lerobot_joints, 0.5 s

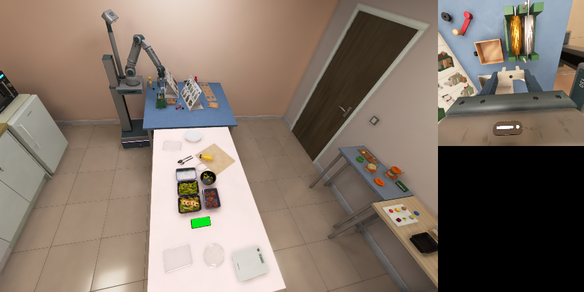R joints -3 19 -33 125 17 39 51, 412 -173 222, 1 0 -100, -100 5 -1, 56. Torso joints 593. Base. Camera 398 -2323 1430, 27 64 -72, 96 -25 13
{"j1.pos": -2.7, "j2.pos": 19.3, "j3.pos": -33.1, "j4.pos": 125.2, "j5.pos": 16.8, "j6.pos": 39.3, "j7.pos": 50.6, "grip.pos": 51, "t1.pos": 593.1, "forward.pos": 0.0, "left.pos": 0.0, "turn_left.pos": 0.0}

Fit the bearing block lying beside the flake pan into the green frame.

{"j1.pos": 0.3, "j2.pos": 18.0, "j3.pos": -33.5, "j4.pos": 131.5, "j5.pos": 17.4, "j6.pos": 34.7, "j7.pos": 46.1, "grip.pos": 41, "t1.pos": 593.2, "forward.pos": -0.1, "left.pos": 0.0, "turn_left.pos": 0.0}
